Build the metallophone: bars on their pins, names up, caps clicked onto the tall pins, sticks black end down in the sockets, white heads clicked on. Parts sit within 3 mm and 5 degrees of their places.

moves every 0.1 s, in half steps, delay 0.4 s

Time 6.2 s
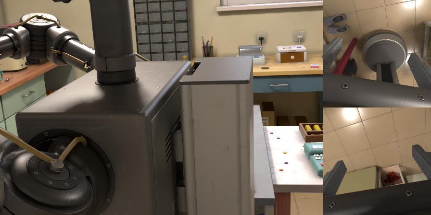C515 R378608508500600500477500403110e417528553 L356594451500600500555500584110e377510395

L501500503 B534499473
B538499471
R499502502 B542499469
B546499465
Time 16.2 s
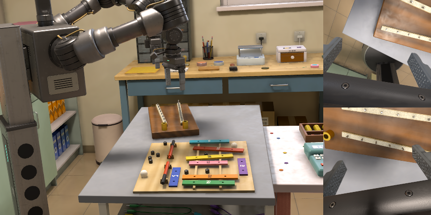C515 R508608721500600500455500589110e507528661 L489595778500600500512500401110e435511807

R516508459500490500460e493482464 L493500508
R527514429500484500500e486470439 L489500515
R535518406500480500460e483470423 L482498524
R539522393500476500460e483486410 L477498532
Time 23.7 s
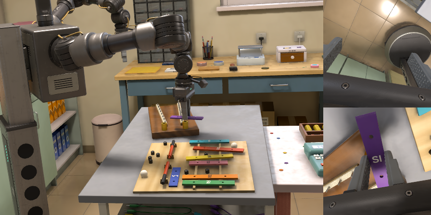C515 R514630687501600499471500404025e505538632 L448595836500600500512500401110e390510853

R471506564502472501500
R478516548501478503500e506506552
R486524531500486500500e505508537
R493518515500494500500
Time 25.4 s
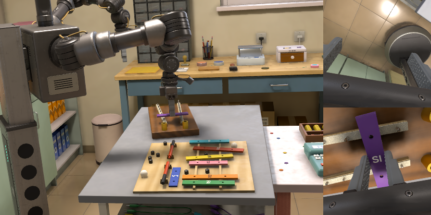C515 R503635711501600500506500400025e509540657 L448595836500600500512500401110e390510853

hold
hold
R501502498500500500510
R501502498500500500504
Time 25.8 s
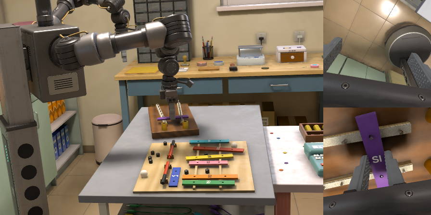C515 R503639711501600500507500400025e510542657 L448595836500600500512500401110e390510853

hold
hold
R498500499
hold
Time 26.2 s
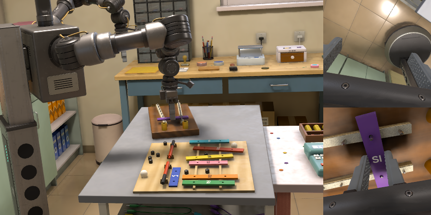C515 R503639711501600500506500400031e510542657 L448595836500600500512500401110e390510853

hold
hold
hold
R501480498
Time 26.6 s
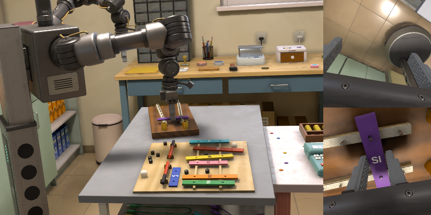C515 R503639710501600500506500400029e510543657 L448595836500600500512500401110e390510853

R505462491500502500508
R520456464500504500500
R536464434500506500500
R550476411500508500500e484484408
R554488404500510500500e480492405
R555498402499510502500e478502411
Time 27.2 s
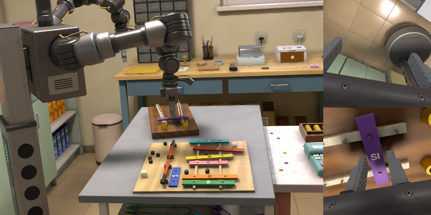C515 R504635709501600500506500400037e510540655 L448595836500600500512500401110e390510853

R554502404499508502500e476508412
R555504402500508500500
R555506402500508500500
R553508402498510499500
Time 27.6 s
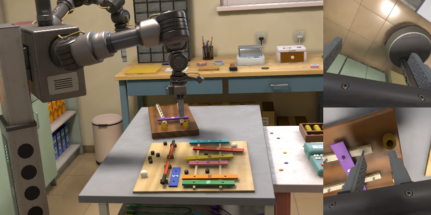C515 R513631692501600500500500400037e506537639 L448595836500600500512500401110e390510853

R551510407498508499500
R546512416500508500500
R544516424500508500500e483510467
R531524443
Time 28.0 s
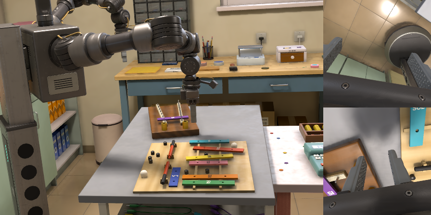C515 R524632673500600500494500400037e501540623 L448595836500600500512500401110e390510853

R520528464
R510520482498502499500
hold
hold
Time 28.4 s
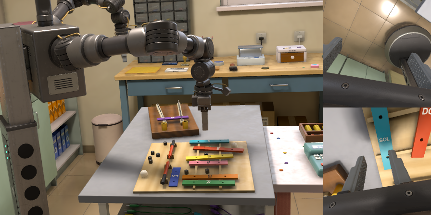C515 R533634656500600500489500401037e497543613 L448595836500600500512500401110e390510853

hold
hold
hold
R499512502
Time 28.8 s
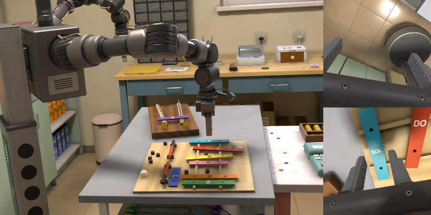C515 R535638653500600500487500401037e497544612 L448595836500600500512500401110e390510853

R499524502
R498534499
R500536500
R500532500
R500524500
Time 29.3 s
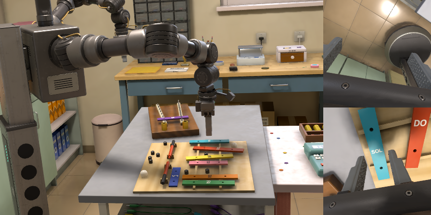C515 R535639653500600500488500401037e497545613 L448595836500600500512500401110e390510853

R498514499
hold
hold
R500498500502500501484
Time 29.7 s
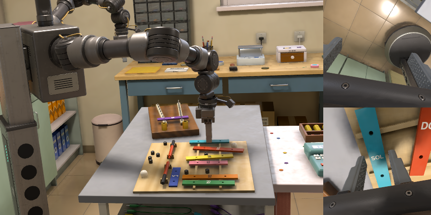C515 R535646653500600500488500401037e498548614 L448595836500600500512500401110e390510853

hold
hold
hold
hold
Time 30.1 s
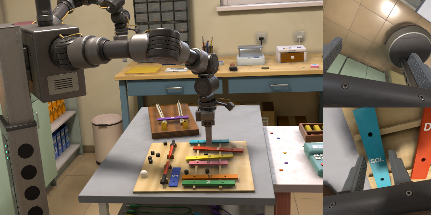C515 R534647653500600500488500401037e498549614 L448595836500600500512500401110e390510853

hold
R500480500500500500494
R498460506
R490438524500498500500
R478430548498496499500
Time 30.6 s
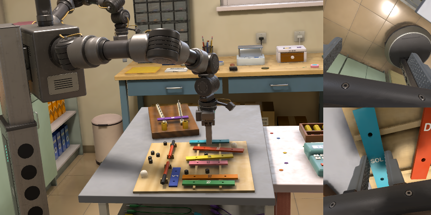C515 R535647653500600501488500401025e498549613 L448595836500600500512500401110e390510853

R467438575498494499500
R461458593500494500500
R458476602500494500500
R456486603500492500500
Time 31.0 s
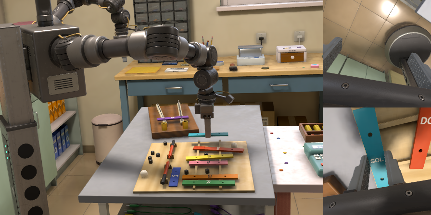C515 R533637657500600500489500401025e497544614 L448595836500600500512500401110e390510853

R453494607500492500500e529486579
R452496608501492503500e527486585
R452496608501494503500e525488592
R453496607502492501500
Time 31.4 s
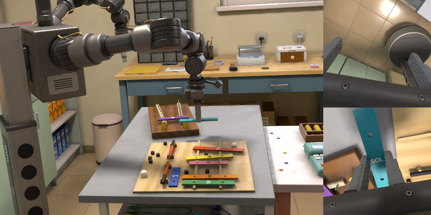C515 R525630677501600500493500400025e502540625 L448595836500600500512500401110e390510853

R453498607500492500500
R455498607500492500500
R456500602500494500500
R458500596502494501500e501496593
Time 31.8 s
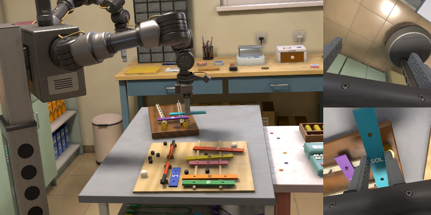C515 R516630698500600500498500400025e507538642 L448595836500600500512500401110e390510853

R462506584502494501500
R468510574
R477518551500496500500
R487524534
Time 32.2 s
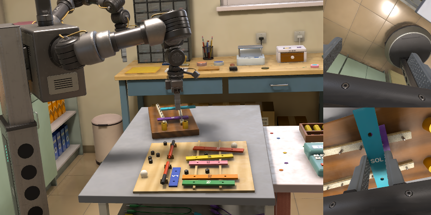C515 R507630718500600500503500400025e509538662 L448595836500600500512500401110e390510853

R493518515
hold
hold
hold
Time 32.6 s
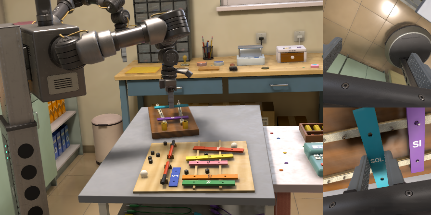C515 R502632729500600500506500400025e509539673 L448595836500600500512500401110e390510853

hold
R500504500
R501508498
R501512498
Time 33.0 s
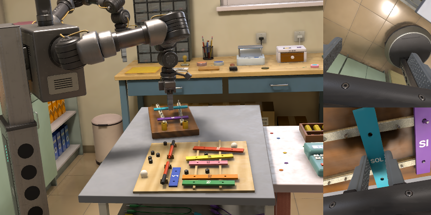C515 R502634730500600500506500400025e509541675 L448595836500600500512500401110e390510853

R501514498
R500516500
R500516500
R500516500
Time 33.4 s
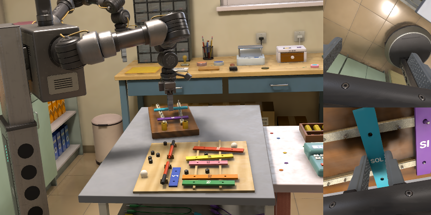C515 R502635730500600500506500400025e509541675 L448595836500600500512500401110e390510853

R500514500
R498510499
hold
hold
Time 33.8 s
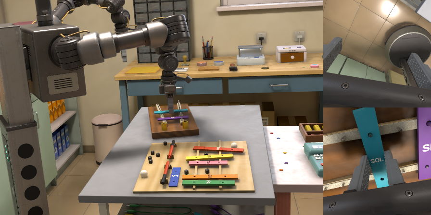C515 R502638730500600500506500400025e509544676 L448595836500600500512500401110e390510853

R500502500500500500510
R500502500500500500504
hold
hold
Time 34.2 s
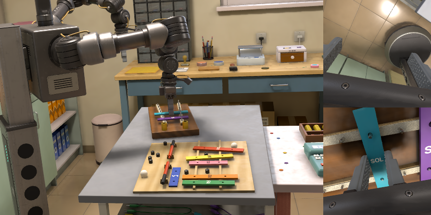C515 R502639730500600500506500400025e509545676 L448595836500600500512500401110e390510853

hold
hold
hold
R501480496
